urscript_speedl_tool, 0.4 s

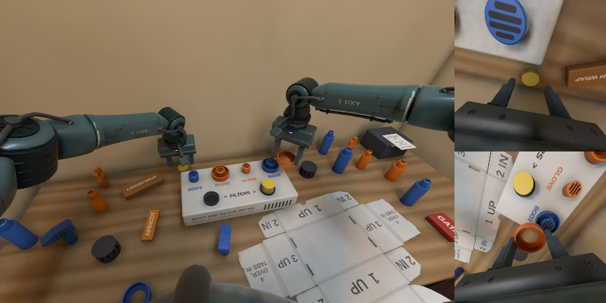R 185 413 451, 1 100 0, -83 1 56, 57. L -163 485 503, -5 97 25, -98 0 -20, 60. Base. Head -8 41. Camera 541, 0 66 76, 100 0 0

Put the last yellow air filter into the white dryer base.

speedl(in_tool([0.115, 0.193, 0.012, 0.00, 0.00, 0.00]), a=5) # right
rq_move(133) # right
speedl(in_tool([0.001, 0.001, 0.002, 0.00, 0.00, 0.00]), a=5) # left
rq_move(116) # left
set_base([0.000, 0.000, 0.000])
set_head([0.00, 0.00])
